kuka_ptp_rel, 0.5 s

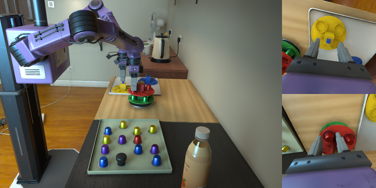R joints 117 25 58 96 90 82 -144, 507 -86 108, 1 0 -100, 0 100 0, 42. L joints 133 27 39 113 -42 -64 72, 450 133 86, 0 0 -100, 7 100 0, 56. Torso joints 647. Base. Camera 457 -1099 490, 8 92 -38, 100 -7 3

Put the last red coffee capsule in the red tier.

R: PTP_REL {A1 5.15, A2 14.61, A3 -6.08, A4 5.56, A5 -2.48, A6 1.99, A7 -1.38}
L: PTP_REL {A1 -0.03, A2 0.03, A3 -0.01, A4 -0.05, A5 0.01, A6 -0.02, A7 -0.06}
